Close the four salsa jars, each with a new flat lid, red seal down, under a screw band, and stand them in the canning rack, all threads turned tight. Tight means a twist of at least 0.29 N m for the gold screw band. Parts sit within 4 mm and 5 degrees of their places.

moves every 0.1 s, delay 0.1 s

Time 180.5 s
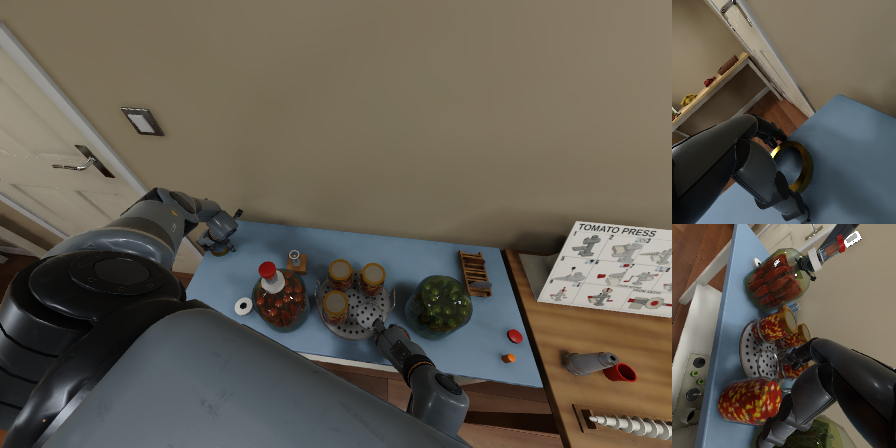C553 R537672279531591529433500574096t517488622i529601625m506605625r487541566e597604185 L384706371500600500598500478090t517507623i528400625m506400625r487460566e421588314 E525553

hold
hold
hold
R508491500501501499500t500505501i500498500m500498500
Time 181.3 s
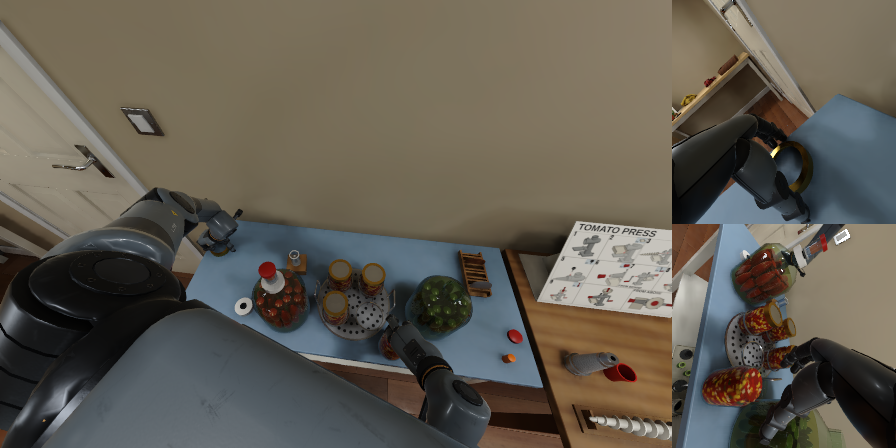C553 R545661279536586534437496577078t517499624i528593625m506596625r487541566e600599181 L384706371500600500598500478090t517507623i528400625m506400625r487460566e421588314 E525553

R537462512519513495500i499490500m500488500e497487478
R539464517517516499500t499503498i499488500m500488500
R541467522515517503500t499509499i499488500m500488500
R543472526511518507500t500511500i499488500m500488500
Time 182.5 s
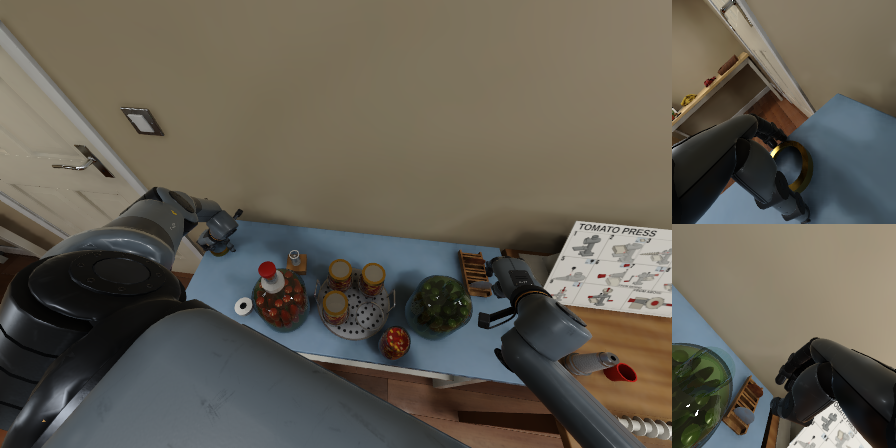C553 R600645312527594522509475596015t517529623i525560624m506560624r487541566e607595189 L384706371500600500598500478090t517507623i528400625m506400625r487460566e421587314 E525553

R532542525488502514500t501510498i500496499m500496498r500500499
R531545524488501512500t500501500i500501500m500501500r500499500
R530545523489500510500t500502500i500500499m500500501
R528542522490499508500t499497502i500504501m500504502r500500501
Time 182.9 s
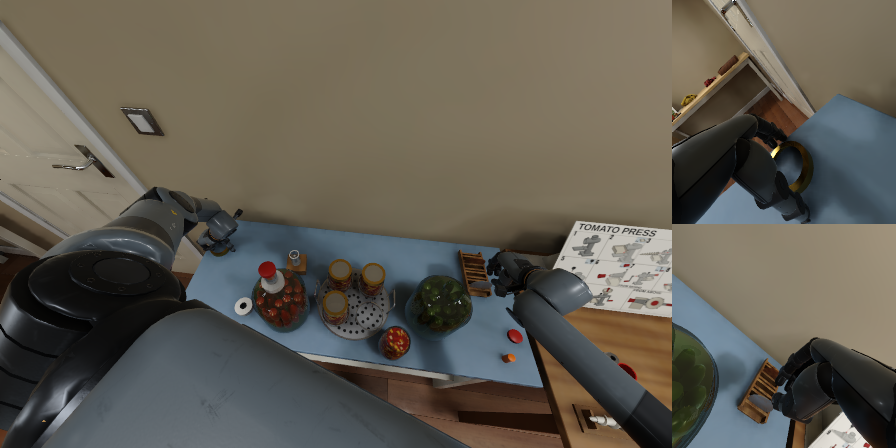C553 R614665322508600504515495599011t517533623i525560624m506560624r487540566e612594207 L384706371500600500598500478090t517507623i528400625m506400625r487460566e421587314 E525553

R527537520492499506500t499499501
R521526515496500503500
R515515510498500501500
R508507505
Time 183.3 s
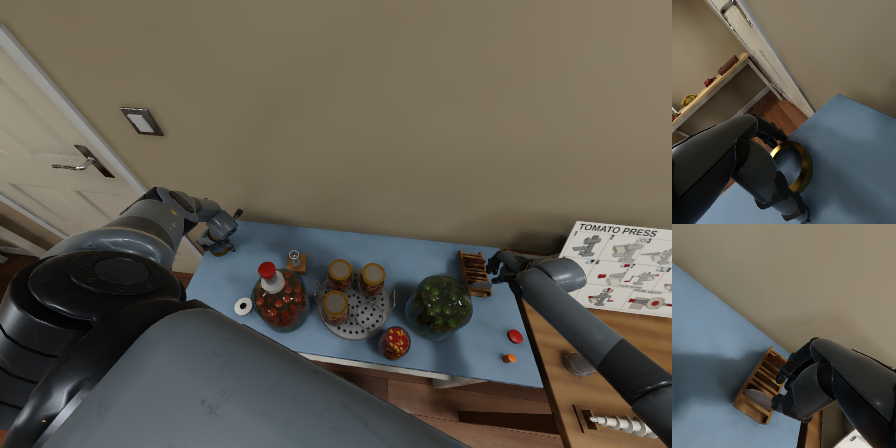C553 R623679329499600494514507599015t517531624i525563625m506563625r487540567e611594225 L384706371500600500598500478090t517507623i528400625m506400625r487460566e421587314 E525553

hold
hold
hold
R498509500500501500500
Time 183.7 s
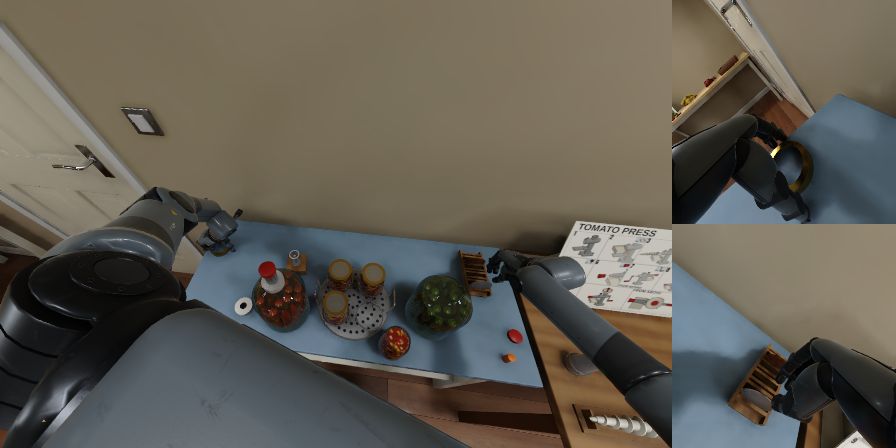C553 R625680331499600493514507599015t516531624i525563625m506563625r487540567e610594229 L384706371500600500598500478090t517507623i528400625m506400625r487460566e421587314 E525553

R495519499500502500500
R495521499
R497519500501501500500
R498516499
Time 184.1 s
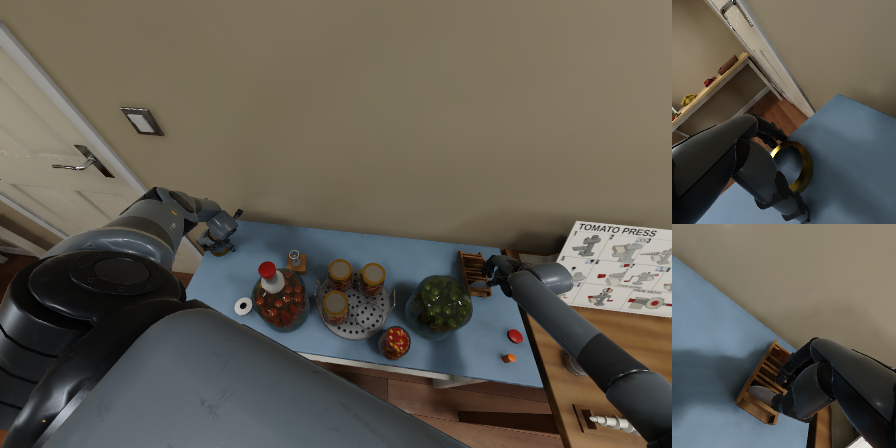C553 R623688330499600493516507599015t516531624i525563625m506563625r487540567e606598231 L384706371500600500598500478090t517507623i528400625m506400625r487460566e421587314 E525553

R499514499
R500508500
hold
hold
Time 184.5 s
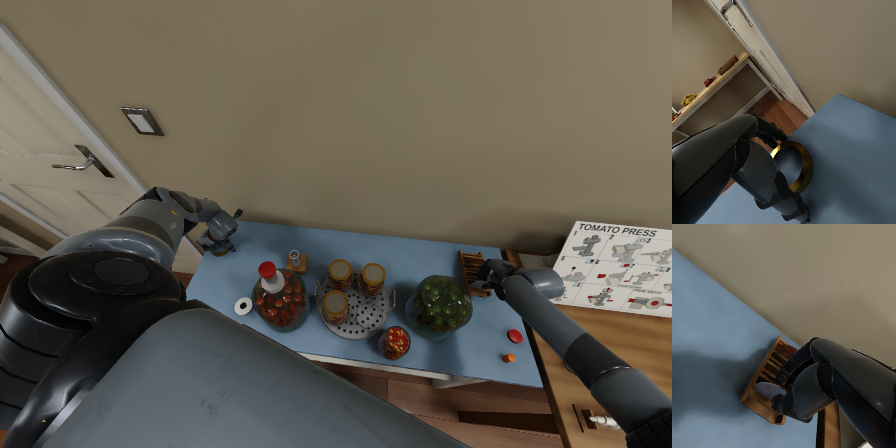C553 R623692330499600494516506599015t516531624i525563625m506563625r487540567e604600232 L384706371500600500598500478090t517507623i528400625m506400625r487460566e421587314 E525553

hold
Rt500506500i499494500m500494500
hold
Rt500506500i499493500m500494500
Rt500505500i499493500m500494500
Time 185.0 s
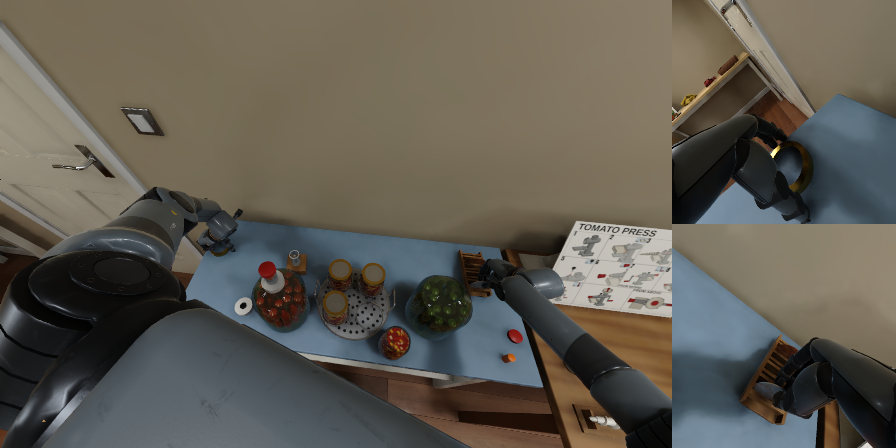C553 R623692330499600494516506599005t516536624i524558625m506558625r487540567e604600232 L384706371500600500598500478090t517507623i528400625m506400625r487460566e421587314 E525553

Rt500505500m500494500
Rt501506498i500495498m500497498
Rt503520492i499490495m500492495r500500497
Rt505532484i499484492m500486491
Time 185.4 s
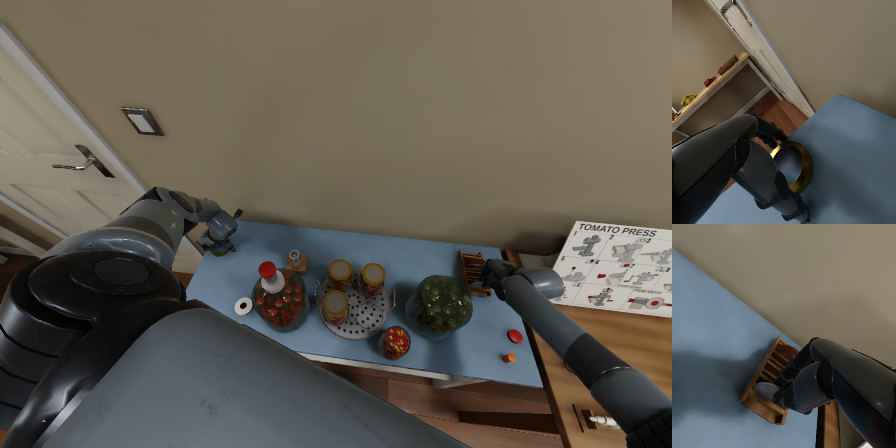C553 R623692330499600494516506599000t516538624i524553625m506554625r487540567e604600232 L384706371500600500598500478090t517507623i528400625m506400625r487460566e421587314 E525553

R500493500t505534481i499482491m500484490r500500497
R500481501i498481491m500483490r500500497
R501470501t506533483r500500497
R500464501r500500497
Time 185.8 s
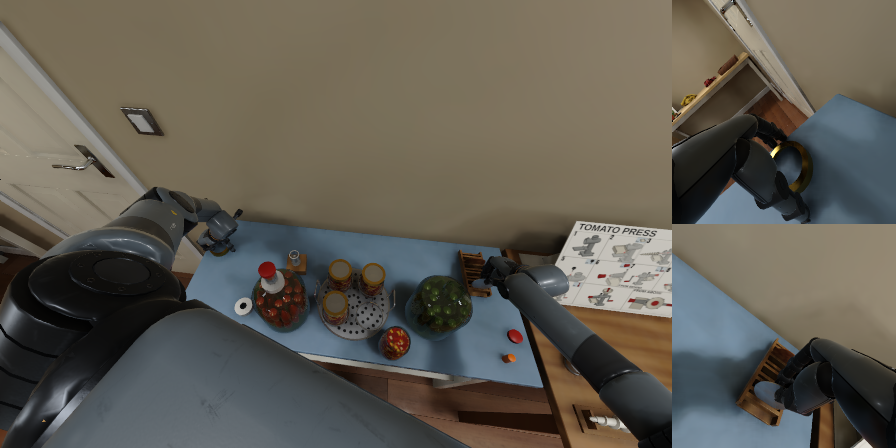C553 R623686330499600494516506599000t516541623i524554625m506554624r487540562e606598230 L384706371500600500598500478090t517507623i528400625m506400625r487460566e421587314 E525553

R499463501499498499500m500484491r500500497e516481492
R499464499496494496500
R498467494493489491500r500501497
R497469486491483486500
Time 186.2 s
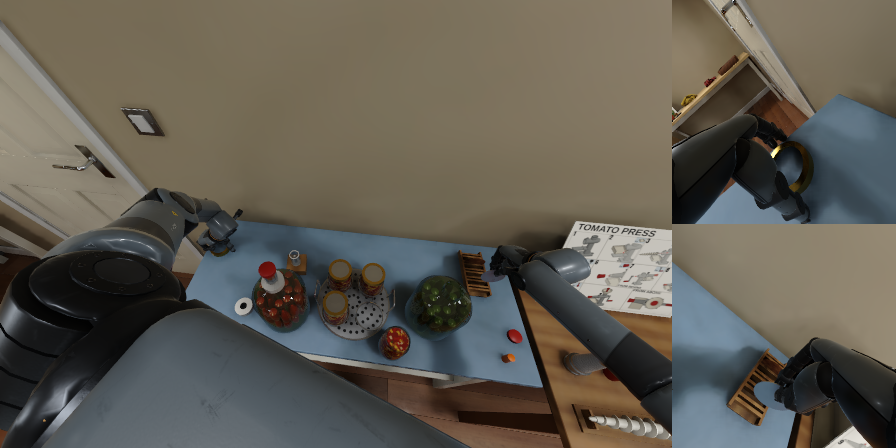C553 R623671330505599491510509599000t516541623i524554625m506554624r487541559e612591226 L384706371500600500598500478090t517507623i528400625m506400625r487460566e421588314 E525553

R495474477490479483500
R494481467490477482500r500501499
R493490458490477482500
R492497453490477482500
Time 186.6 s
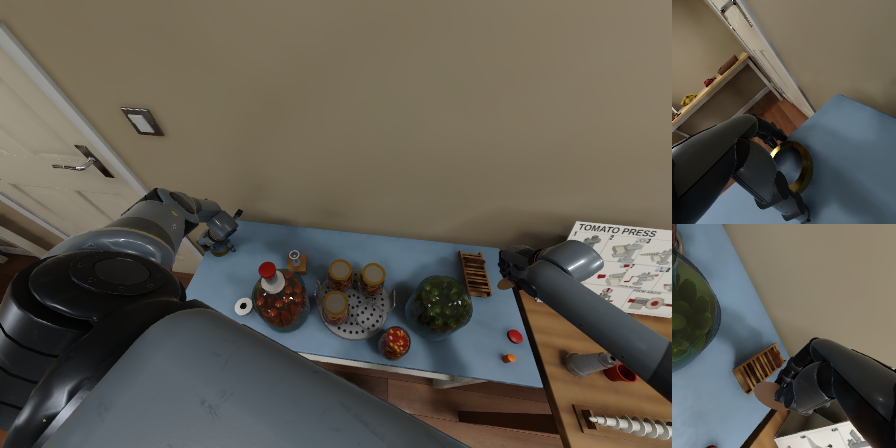C553 R622660318535592483483523596000t516541623i524554625m506554624r487542557e619582220 L384706371500600500598500478090t517507623i528400625m506400625r487460566e421588314 E525553

R490502449491476481500
R487507447492476482500
R484511447492477483500
R481513447491476483500
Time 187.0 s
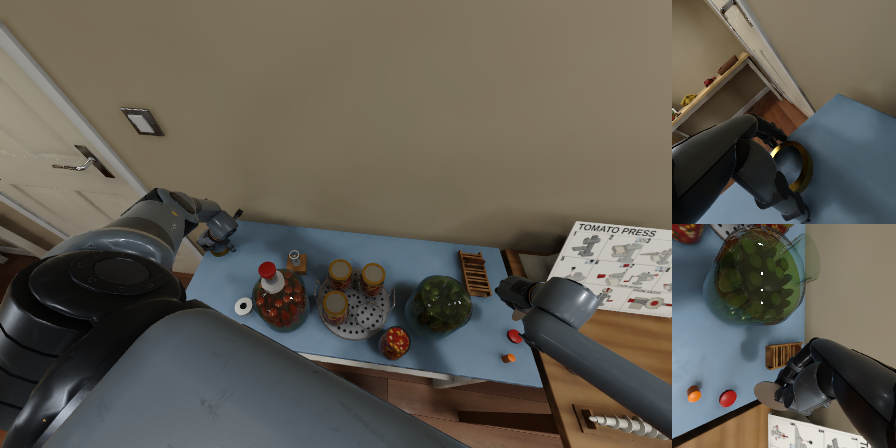C553 R618661296564576491460543581000t516541623i524554625m506554624r486542557e622575207 L384706371500600500598500478090t517507623i528400625m506400625r487460566e421588314 E525553

R476514450492476483500e499494480
R471514454492475484500e497500484
R467513460491475485500e495508488
R462513465491475485500e494514492
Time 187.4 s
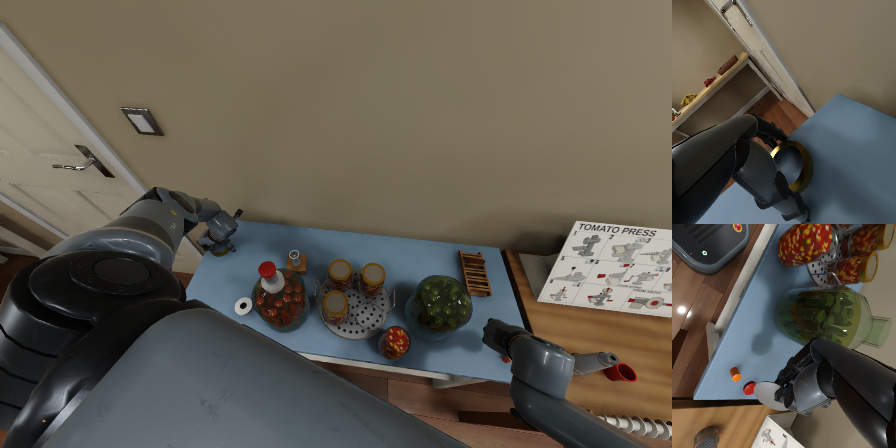C553 R607666276581558511447563557000t516541623i524554625m506554624r486542557e621572197 L384706371500600500598500478090t517507623i528400625m506400625r487460566e421587314 E525553

R457510473492475485500e492521499
R451508480492475485500
R447506486492475484500
R444505490492475484500
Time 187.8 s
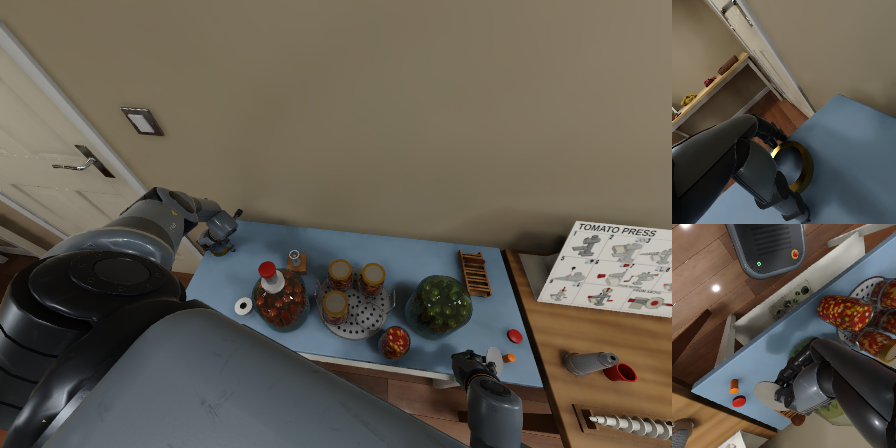C553 R587669266583541537448581527000t516541623i524554625m506554624r486542557e617581196 L384706371500600500598500478090t517507623i528400625m506400625r487460566e421587314 E525553

R442503495492476484500
R440502500493477483500
R440501504495478482500e467542529
R441500509496479483500
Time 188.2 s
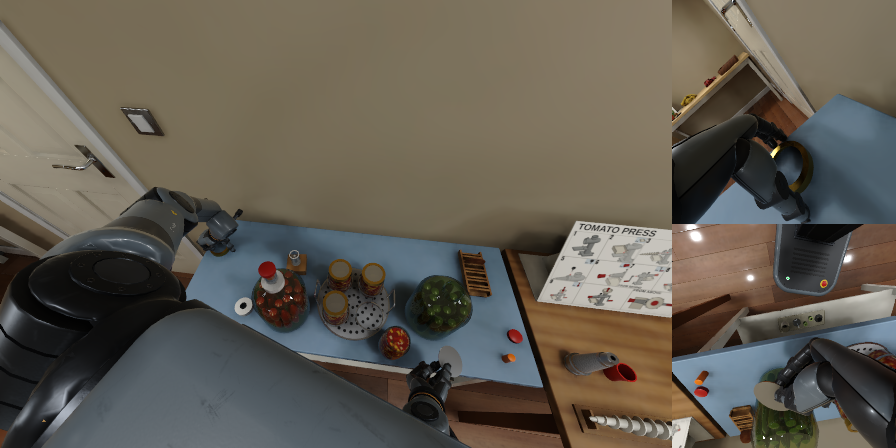C553 R560670265573526563466594501000t516541623i524554625m506554624r486542557e607600203 L384706371500600500598500478090t517507623i528400625m506400625r487460566e421587314 E525553

R444500514497481485500
R447501518498484487500
R457500517499488490500
R469500514500492494500
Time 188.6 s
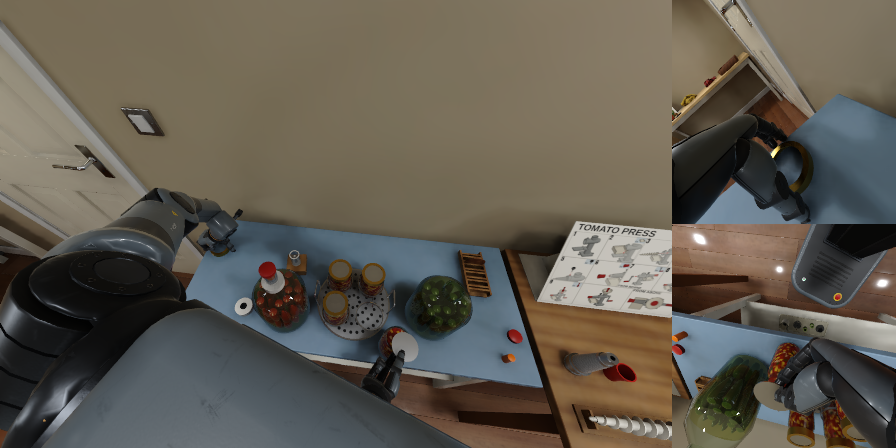C553 R536670272559513580489599491000t516541623i524554625m506554624r486542557e590615216 L384706371500600500598500478090t517507623i528400625m506400625r487460566e421588314 E525553

R482500509500495497500
R493500504
hold
hold
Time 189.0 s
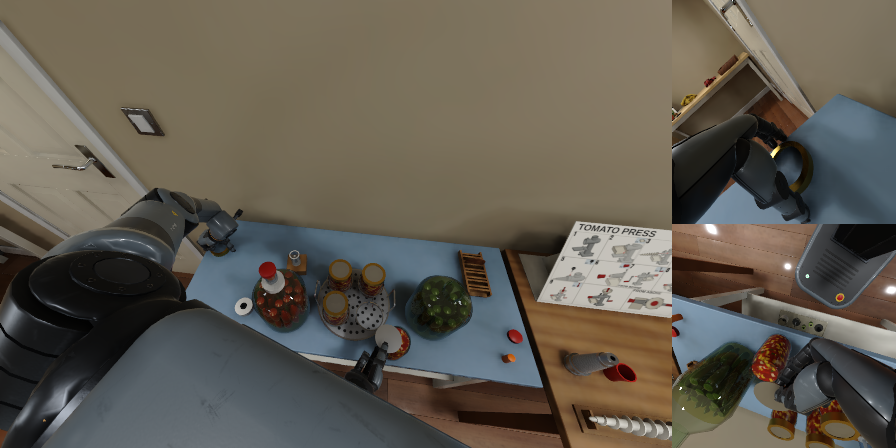C553 R529669276554511583495599491000t516541623i524554625m506554624r486542557e582618221 L384706371500600500598500478090t517507623i528400625m506400625r487460566e421588314 E525553

hold
R506505498500500499500
R512511495500500498500
R514514494500500498500
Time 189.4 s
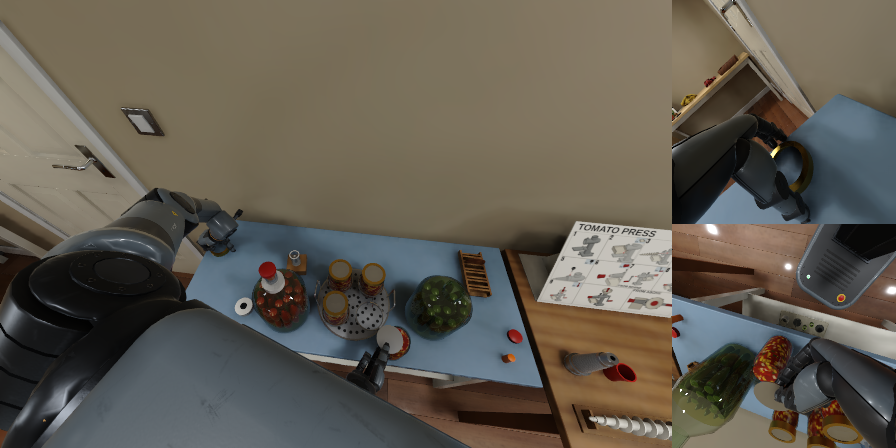C553 R531671275554510583496599491000t516541623i524554625m506554624r486542557e583618220 L384706371500600500598500478090t517507623i528400625m506400625r487460566e421588314 E525553

R513515494500500498500
R509512496
R505509499
R502508500
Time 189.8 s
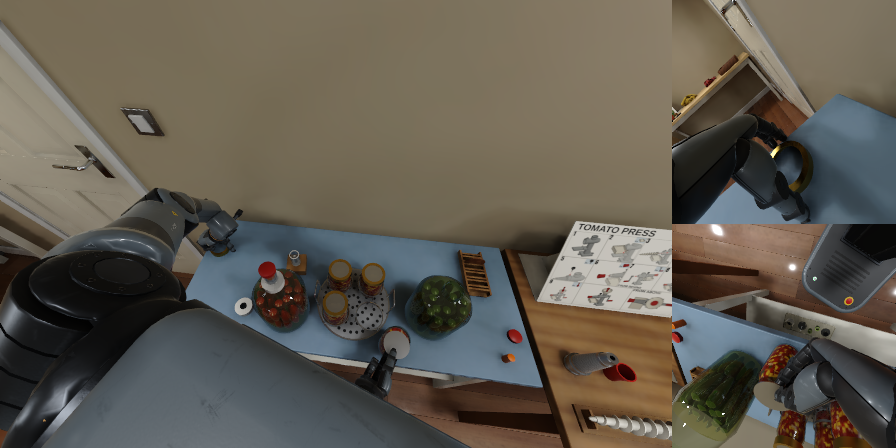C553 R535677273554509583498600491000t516541623i524554625m506554624r486542557e585617219 L384706371500600500598500478090t517507623i528400625m506400625r487460566e421588314 E525553

R501507501
R500504501
R500501500
hold
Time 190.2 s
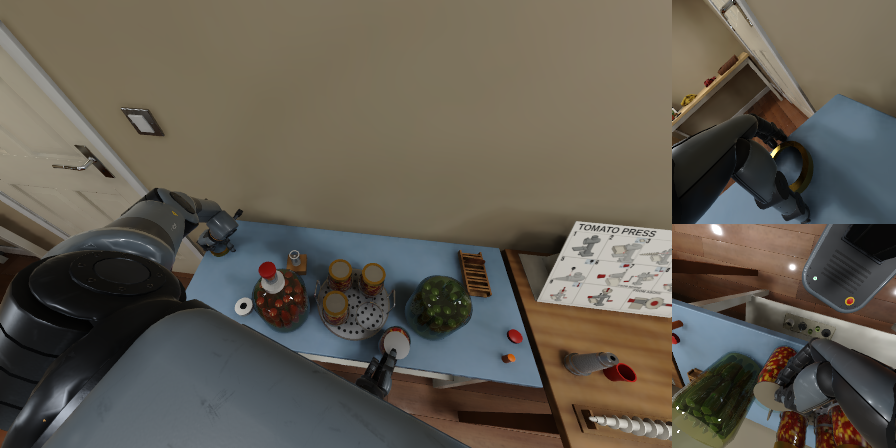C553 R536679274554509583498600491000t516541623i524554625m506554624r486542557e585617219 L384706371500600500598500478090t517507623i528400625m506400625r487460566e421588314 E525553

hold
Rt505525488i499484493m500488493
Rt501509497i500495498m500496498
Rt500499500i500501500m500501500
Rt500499500i500501500m500501500
Rt500499500i500501500m500502500
Rt500498500i500502500m500502500
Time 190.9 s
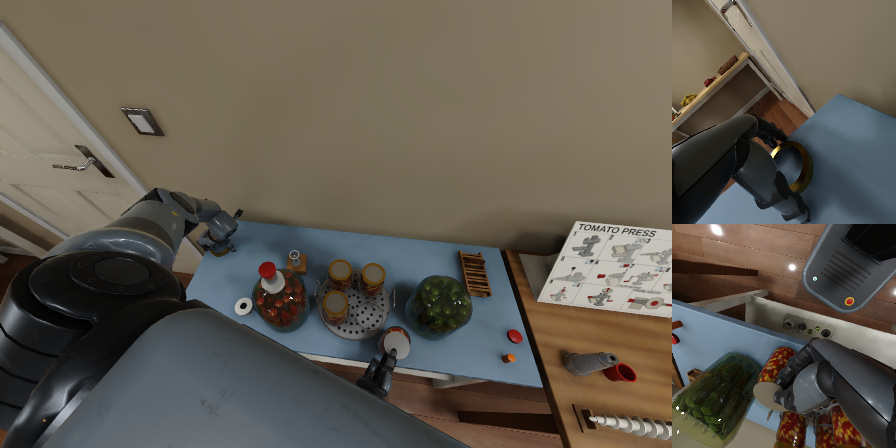C553 R536679273554509583498600491001t516538623i524556625m506556625r486542557e585617219 L384706371500600500598500478090t517507623i528400625m506400625r487460566e421588314 E525553

Rt500495500i501506500m500505500r500499502
Rt500492500i501508500m500506500r500499505
Rt500494500i501505500m500505500r500498506
Rr500499506
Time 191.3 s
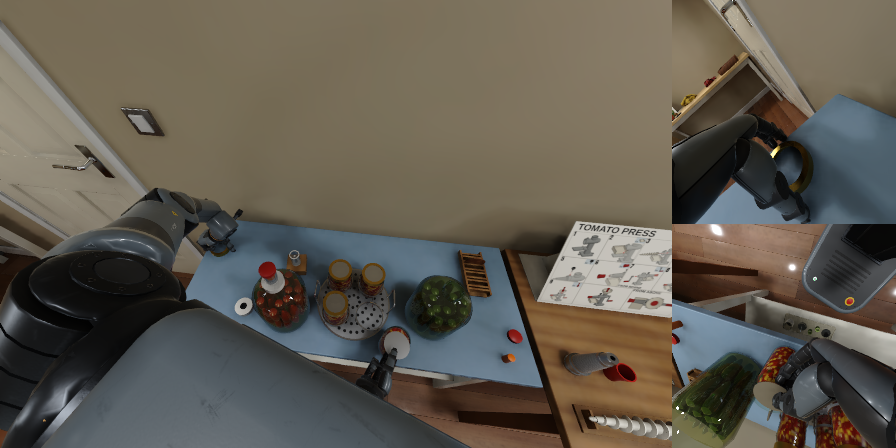C553 R536679273554509583498600491014t516531623i525563625m506562625r487541561e585617219 L384706371500600500598500478090t517507623i528400625m506400625r487460566e421588314 E525553

Rr500500505
Rr500500503
R500500499r500500502
R497500495e498501502
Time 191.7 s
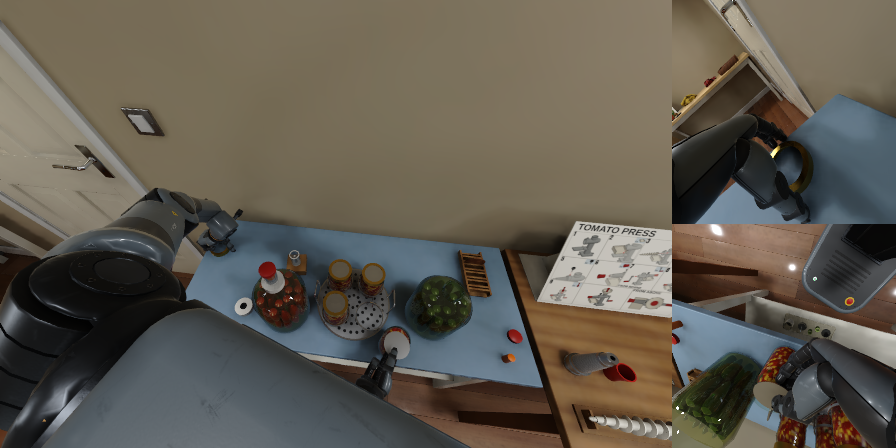C553 R536679273554509583498600491016t516530623i525563625m506563625r487540566e585617219 L384706371500600500598500478090t517507623i528400625m506400625r487460566e421588314 E525553

R494500490
R493499489
R493499488
R495496492500500501500
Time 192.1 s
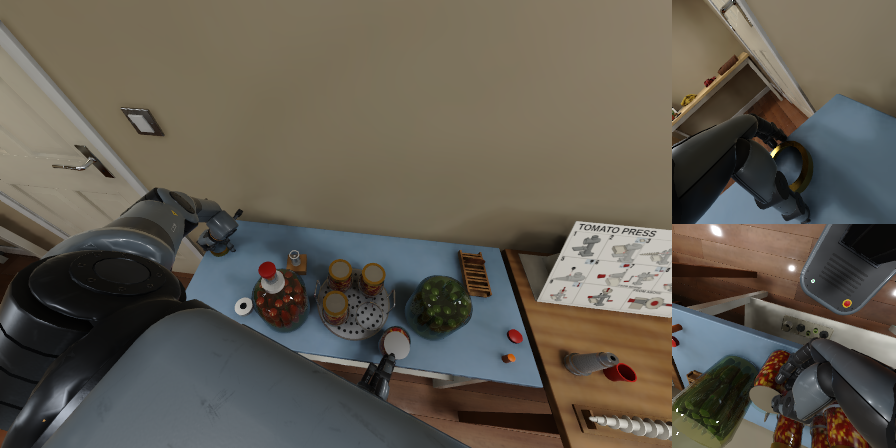C553 R533679269554509584498600491016t516530623i525563625m506563625r487540567e584618218 L384706371500600500598500478090t517507623i528400625m506400625r487460566e421588314 E525553

R499493497
R501491501500500501500
R502491503500500502500
R504494505
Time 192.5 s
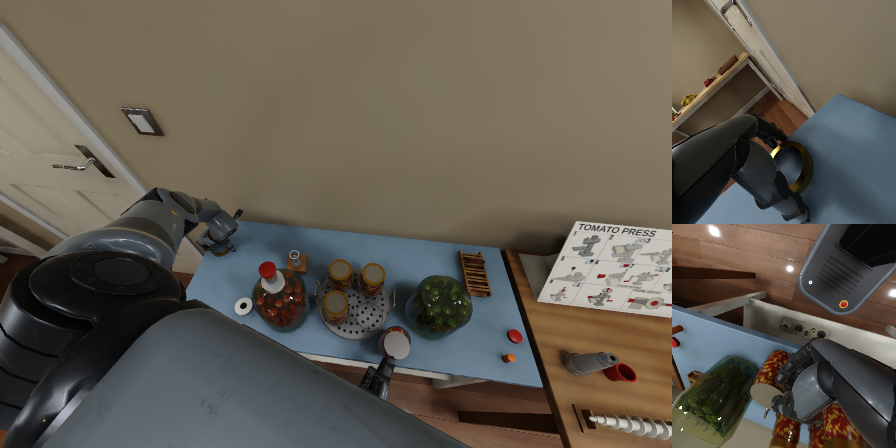C553 R532676268554510584496599491016t516530623i525563625m506563625r487540567e584618217 L384706371500600500598500478090t517507623i528400625m506400625r487460566e421588314 E525553

R505498507
R504500507
R504500506t501500500
R501498501
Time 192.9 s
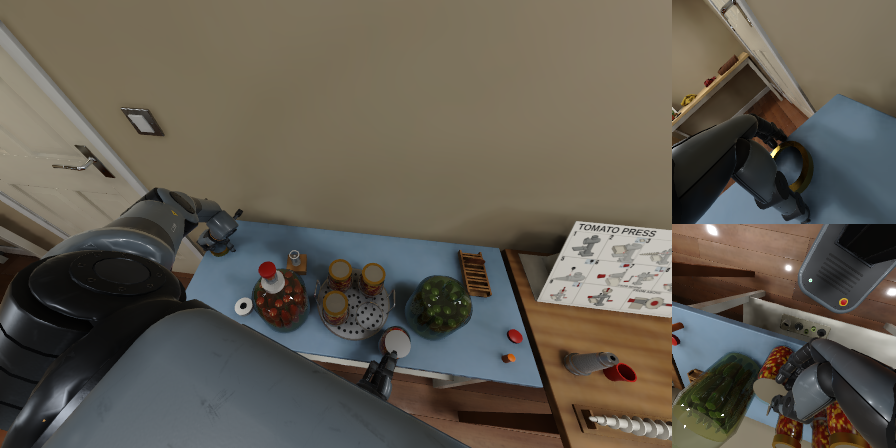C553 R534675271554511583495599491016t516530623i525563625m506563625r487540567e586617218 L384706371500600500598500478090t517507623i528400625m506400625r487460566e421588314 E525553

R499497498
R499498499
R502498502
R504498506
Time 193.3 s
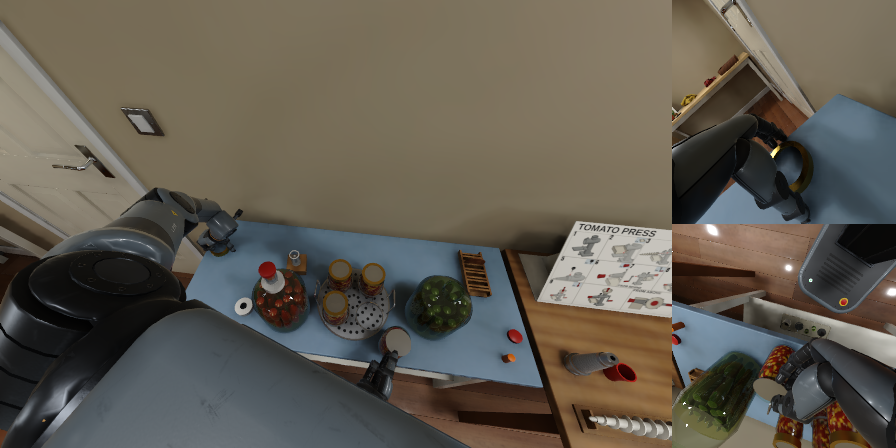C553 R534674271554511584495599491016t517530623i525563625m506563625r487540567e587616218 L384706371500600500598500478090t517507623i528400625m506400625r487460566e421588314 E525553

R505500508
R504500507
R503500505
R502500502
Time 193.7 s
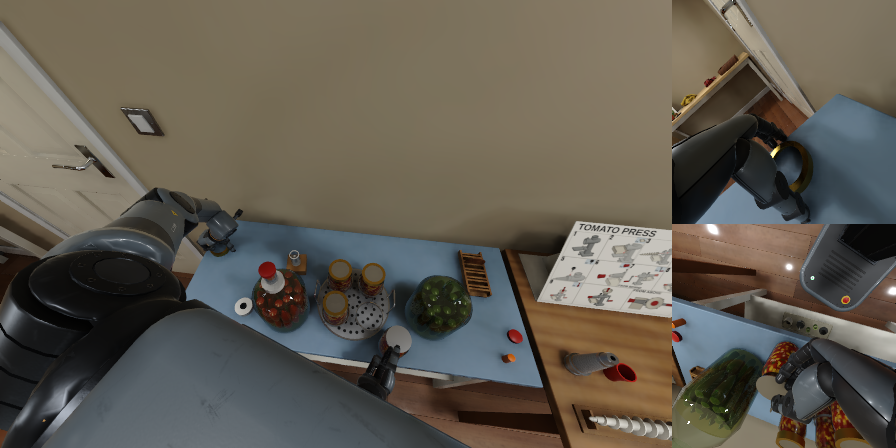C553 R536674274554510584495599491016t517530623i525563625m506563625r487540567e588615219 L384706371500600500598500478090t517507623i528400625m506400625r487460566e421588314 E525553

R502500501
R501500501
hold
hold
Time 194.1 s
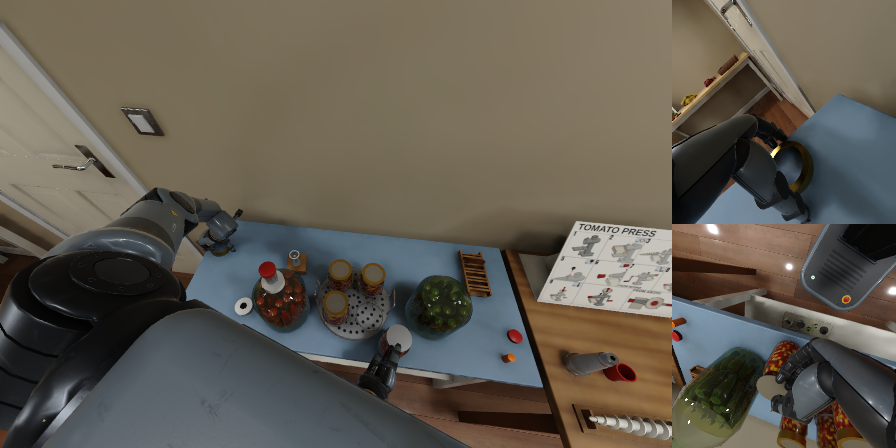C553 R537674275554511584495599491015t517530623i525563625m506563625r487540567e588615220 L384706371500600500598500478090t517507623i528400625m506400625r487460566e421588314 E525553

R494495490t500495500i501505499m500506500 Lt500494500i500504499m500505500
R492492481500499500500t500489500i501511499m500514499 Lt500488500i499510499m500511500
R507496481495493499500t500485500i501515500m500516500 Lt500488500i499510500m500512500
R528502485490485498500t500483500i502517500m500516500e539474499 Lt500489500i499511500m500512500
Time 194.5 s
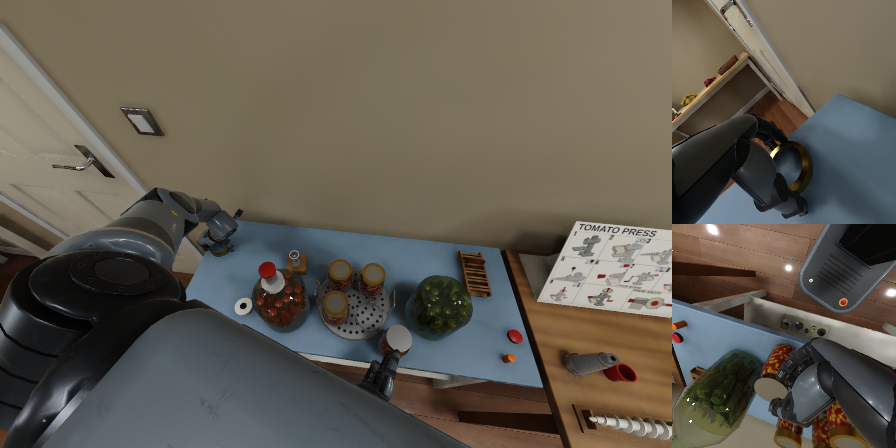C553 R535672270552512585495599489031t517523623i526571624m506572624r487540567e588616218 L384706371500600500598500478074t517498624i528408625m506408625r487460566e421588314 E525553

R541507489491478498500t500482500i502517500m500516500 Lt500497500i499512500m500504500
R543509492495474499500t500482500i502517500m500517500 Lt500492500i500502500
R534508493500473496500t500485500i502517500m500517500 Lt501475499i500506500m500508499r500500498
R523506493505474491500t500485499i501514500m500514500e521473495 Lt503461495i499513500m500514498r500500497
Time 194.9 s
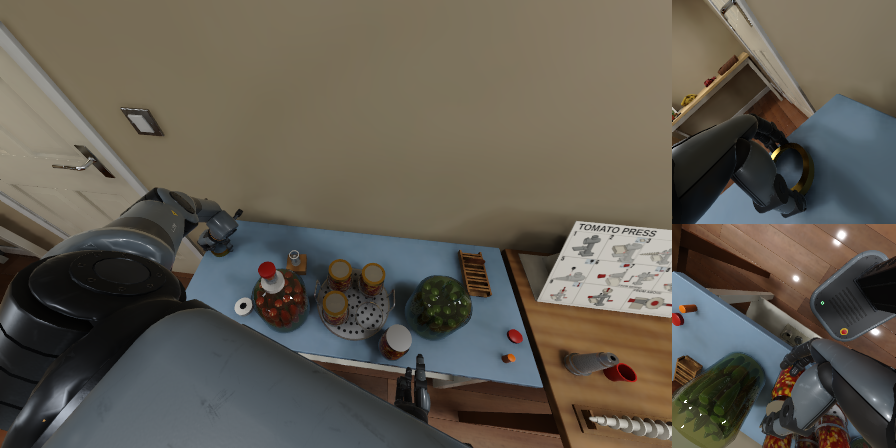C553 R551675265517519597507598480081t517498624i528597625m506596625r487540567e610596217 L384706371500600500598500478067t517495624i527412625m506412625r487460566e420588314 E525553

R513506494508476487500e509489489 Lt503460493i499518499m500518496r500500497
R508506496510478483500m500504500e501499485 L499499499i499520499m500520496r500500497
R504505497511481480500e495507491 L500490500r500500497
R502505498511484478500 L501480501r500500497
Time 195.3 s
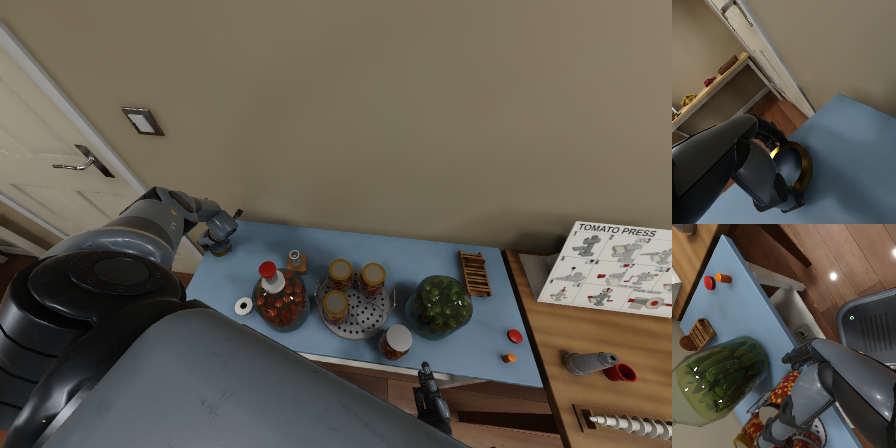C553 R555677264489506599531595497096t517489623i529603625m506605625r487540567e613593213 L384705371500600500598500478065t516493624i527411625m506411625r487460562e421587314 E525553

R500505499511486478500 L503469500500497500500r500500497
R498505500510488476500e489514498 L507460500502494500500
R497505500509489475500e488515492 L519457500506490501500r500499498
R497505500509490474500 L533458500509487502500
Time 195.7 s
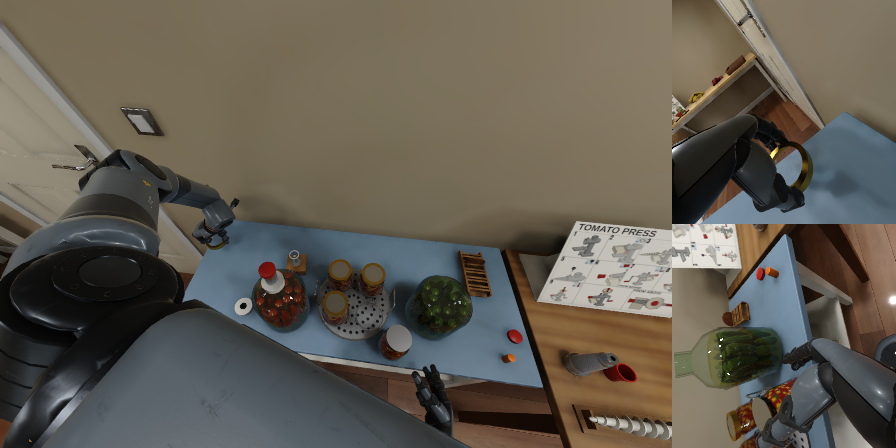C553 R554679263469499595561577521096t517489622i529603625m506605625r487540567e609599212 L387691371499600503599501485065t516493624i527412625m506411625r487460559e415571318 E525553

R497505500507492473500 L545466499512486503500
R497505502506493473500 L554474500514485503500r500499499
R496506503505494472500 L558482499515484504500
R496506503504495472500 L561486497515483505500
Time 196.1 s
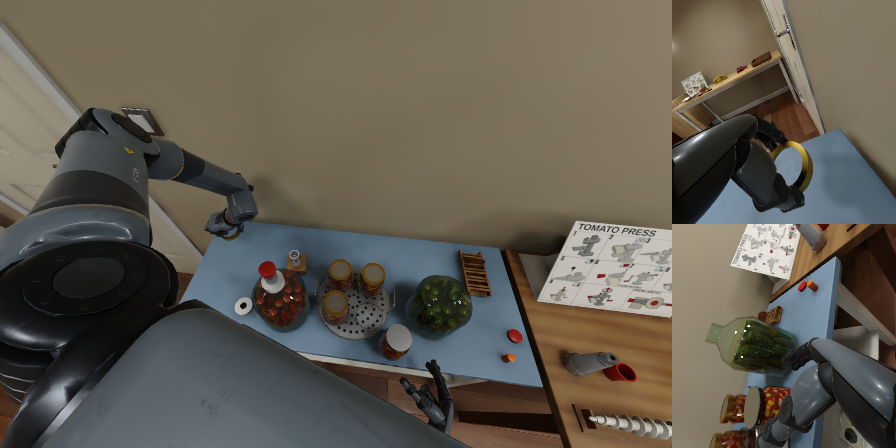C553 R552681264458504590583543537096t517489622i529603625m506605625r487540567e603604212 L407677372493597522600506507065t516493624i527412625m506411625r487458557e417557323 E525553

R495506502503495474500 L562488495514483504500
R494506502502496476500 L563490492514482504500
R494505502501497481500 L563491489513482504500
R495504502500497488500 L562492486513482503500
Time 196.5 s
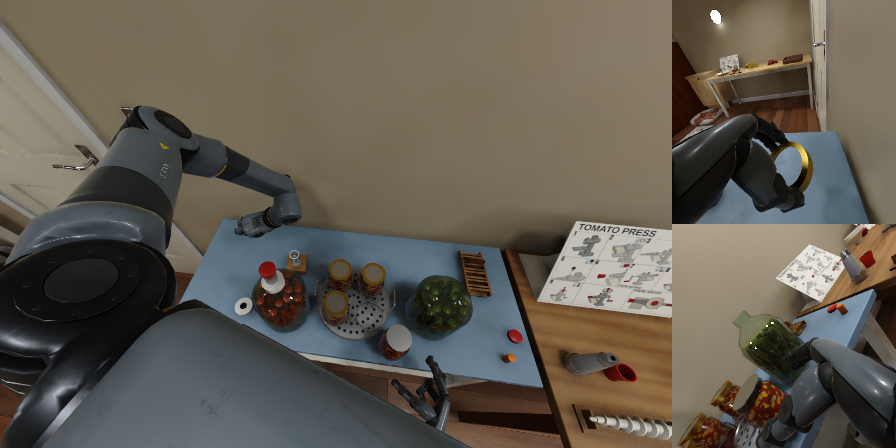C553 R549684264456517588590507544096t517489622i529603625m506605625r487540567e598609213 L433671370478590539594508534065t516493624i527412625m506411625r487458557e430559328 E525553

R496502501500498494500 L560493483512481501500
L560493480511480500500
L557492477509480499500e536512501
L556492473508480498500e533510499
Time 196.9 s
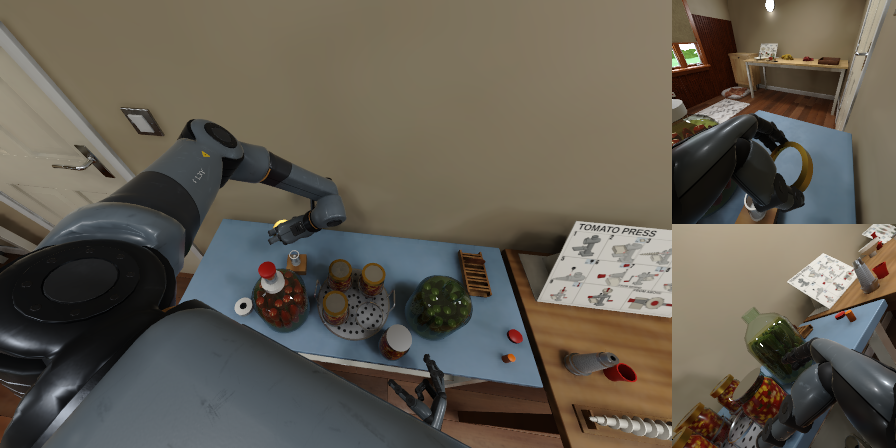C553 R548685265455521587589499546096t517489622i529603625m506605625r487540567e597610213 L459667362464582545579501561065t516493624i527412625m506411625r487458557e446566331 E525553

L553492471508480497500e528509498
L551492468507479495500
L549492466505479493500
L547493464504479492500t505462493r500499499
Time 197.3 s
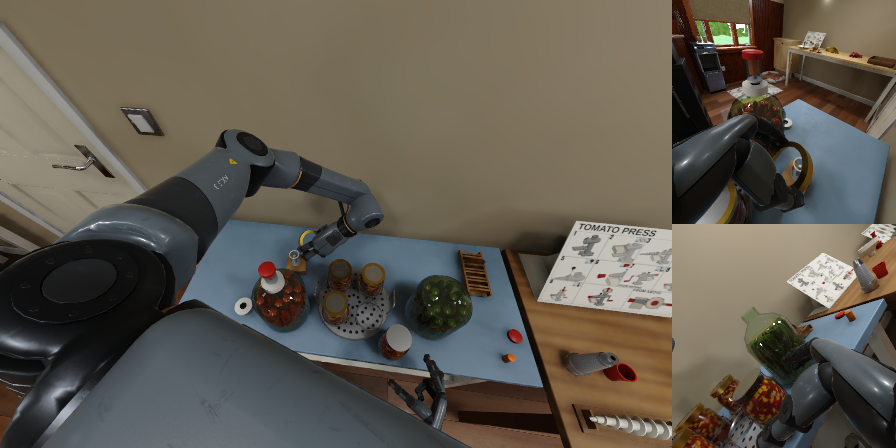C553 R548685265455521587589500546096t517489622i529603625m506605625r487540567e597610213 L482663349454579541556490582065t516493624i527412625m506411625r487458557e458570330 E525553

L545494461504479491500
L543494459503478490500
L542495458501478488500
L541496458500478486500
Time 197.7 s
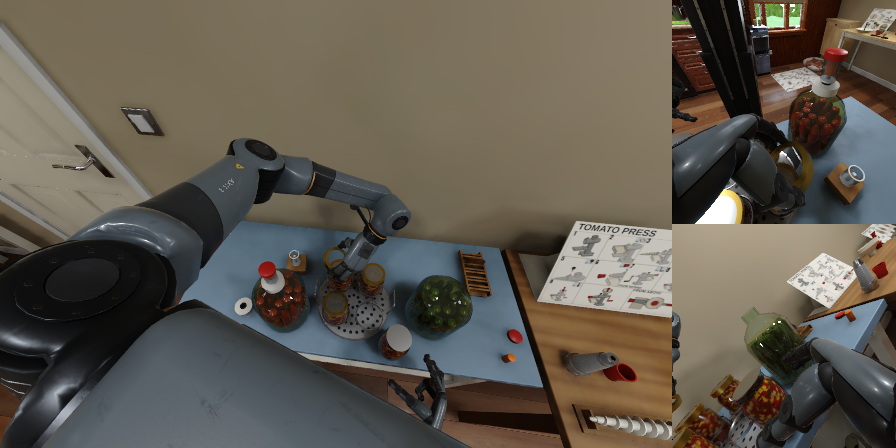C553 R548685265455521587589499546096t517489622i529603625m506605625r487540567e597610213 L502660331453583530524480595065t518493624i527411625m506411625r486457556e463572329 E525553

L539497456500478485500
L538498455500478484500
L537501455498477482500
L537503455497477481500
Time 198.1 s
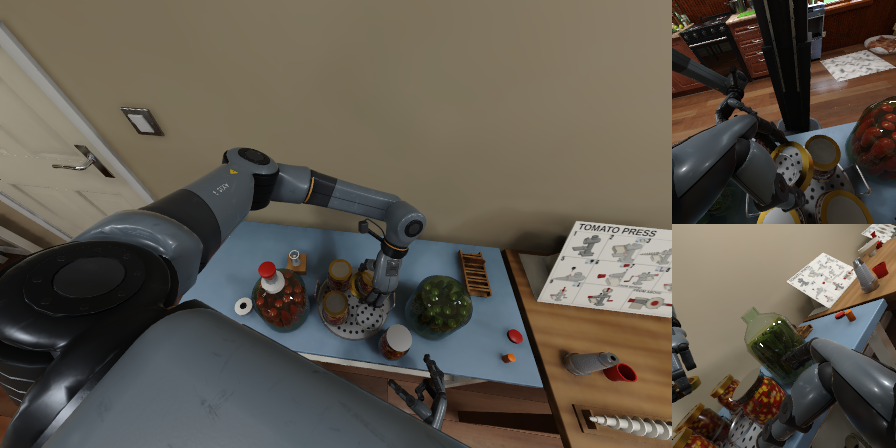C553 R548685265455521587589499546096t517489622i529603625m506605625r487540567e597610213 L521659311465592516486478597065t518493624i527411625m506411625r486457556e460576328 E525553

L535506456497477481500
L533508457497477481500
L528513462497478482500t502462493
L523516469498480483500
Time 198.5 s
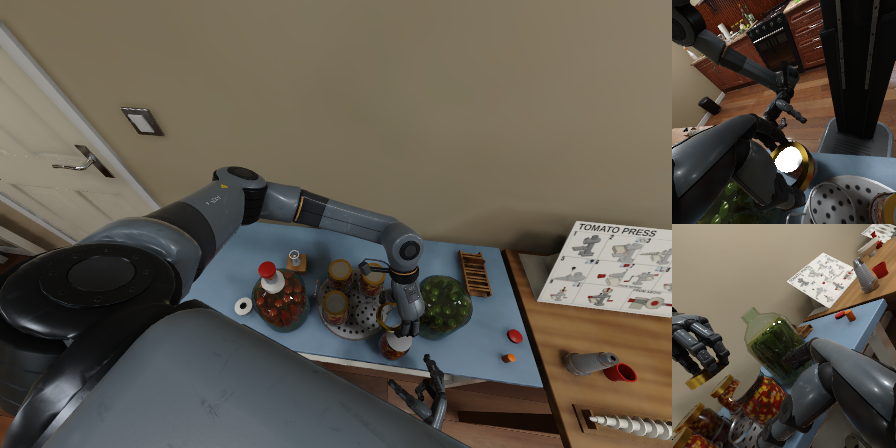C553 R548685265455521587589500546096t517489622i529603625m506605625r487540567e597610213 L537662291487599503449491586065t518493624i527411625m506411625r486457556e454584325 E525553

L514519481499485488500
L506519491499491494500
L501512497
L500504500500499499500
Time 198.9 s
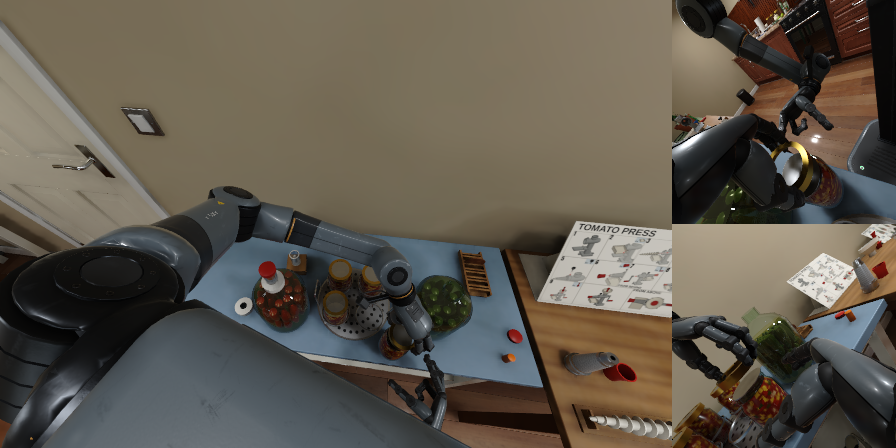C553 R548685265455521587589499546096t517489622i529603625m506605625r487540567e597610213 L542670284499600499433500574065t517493624i527412625m506411625r486457556e450592320 E525553

hold
hold
R499505509
R498511518
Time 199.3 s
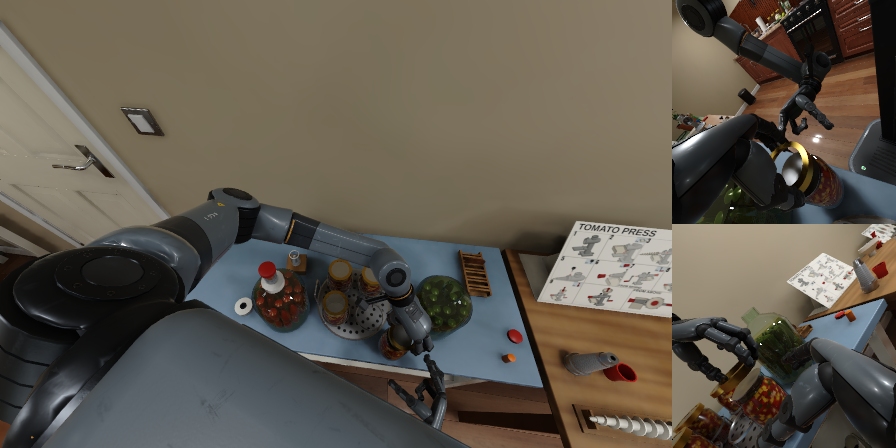C553 R548686265455521587589500546096t517489622i529603625m506605625r487540567e597610213 L542670284500600500433500574065t517493624i527412625m506411625r486457556e449592320 E525553

R496513523
R495513524
R493512522499500500500
R491510520e487506512
